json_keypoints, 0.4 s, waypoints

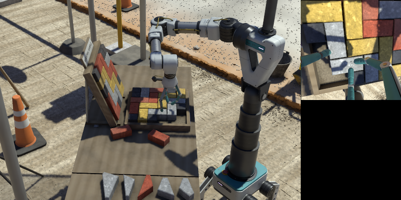R 380 -276 943, -12 -13 -98, -97 -21 15, 51, tips 0 -65 200, 14 8 199, -13 8 199. Base. Camera 1665 1095 2288, -53 -63 -58, -77 64 0
{"arm": {"points": [395.3, -260.1, 1061.1, 414.8, -268.4, 937.7, 346.2, -283.4, 948.4], "thumb": [0.0, -64.5, 199.6], "index": [13.6, 7.8, 199.3], "middle": [-13.4, 7.8, 199.2]}, "base": [0.0, 0.0, 0.000]}

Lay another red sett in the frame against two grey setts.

{"arm": {"points": [482.9, -269.2, 1056.3, 505.8, -294.5, 935.8, 440.4, -265.3, 938.5], "index": [13.7, 8.0, 199.3], "middle": [-13.5, 7.9, 199.1]}, "base": [0.3, 0.1, 0.000]}
